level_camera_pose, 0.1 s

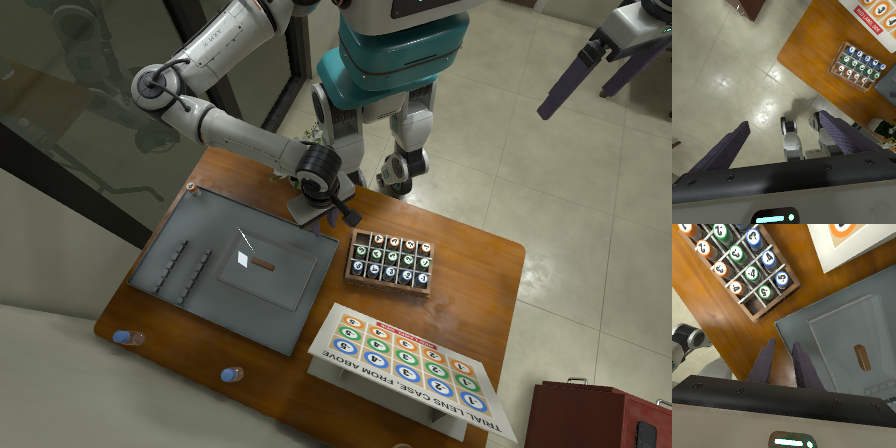R -23 751 293, 0 100 0, -83 0 -56, 32. L 424 472 422, 0 100 0, -93 0 -38, 128. Base. Camera 852, 1 93 37, 100 -1 0
R494688323500600500417500444032 L606618356500600500407500462128 B500500500

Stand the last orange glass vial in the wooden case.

R482688326500600500417500444032
